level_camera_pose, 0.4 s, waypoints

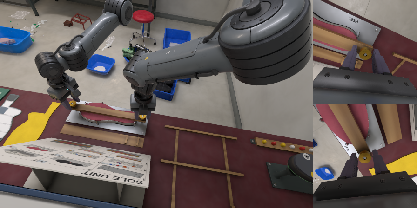R -308 573 390, 0 100 0, -40 0 -92, 39. L -1 574 346, 1 100 0, 100 -1 7, 39. Base. Camera 646, 8 81 58, 99 -10 0
R423643348500600500460500408039 L500644337501600500600499507039 B500500500

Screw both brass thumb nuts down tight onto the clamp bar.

R423643348500600500508500400039 L500644336500600500585500552039
